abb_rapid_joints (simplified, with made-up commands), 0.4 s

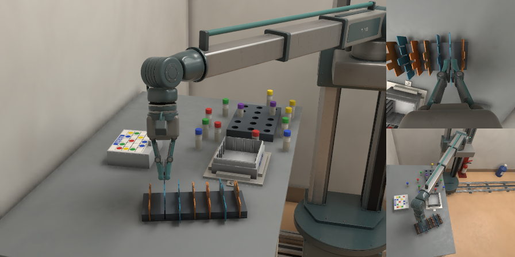R joints 32 92 273 292 11 -82 -50, 976 -524 99, 25 7 -97, 30 -95 0, 1. Torso joints 642. Base. Camera 1866 -237 635, -88 -22 -41, -24 97 0
MoveAbsJ [31.8,92.1,273.2,291.7,11.1,-82.2,-49.7], v10, fine, tool0;
g_MoveTo 1.0;
Set_torso [641.7];
Set_base [0.0,0.0,0.0];

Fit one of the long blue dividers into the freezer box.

MoveAbsJ [32.3,94.4,228.2,246.3,10.1,-83.6,-43.7], v500, fine, tool0;
g_MoveTo 0.0;
